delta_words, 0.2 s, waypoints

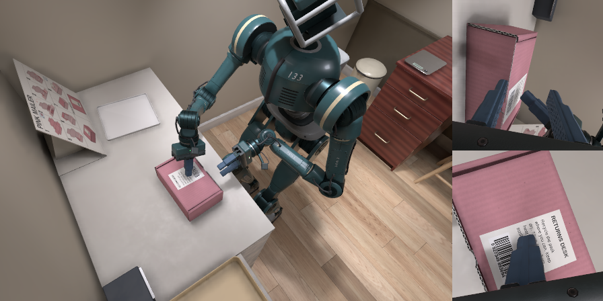R -93 876 520, -3 90 -44, -85 -25 -46, 0. L 32 865 529, -79 24 -56, -20 -97 -13, 50. Base. Camera 977, 4 81 58, 100 -5 0

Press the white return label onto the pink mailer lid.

R right 19 down 8 away 12 tipaway 0 open 1 L right 0 B500500500
